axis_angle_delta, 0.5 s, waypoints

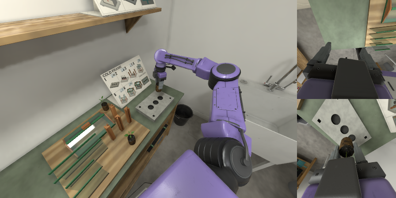R 553 -472 204, 0 1 -100, 96 -28 0, 44. L 402 439 380, 0 0 -100, 0 -100 0, 94. Base. Head -37 46. Camera 116 -50 685, 56 -42 -72, -60 -80 0

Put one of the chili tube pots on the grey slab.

right position: 0.1 0.3 0.1; rotation: -0.99 -0.12 0.06 0.1; gripper: 3.8
left position: -0.2 0.2 0.0; rotation: -0.69 -0.72 0.09 0.1
base: 0.0 0.0 -1.7
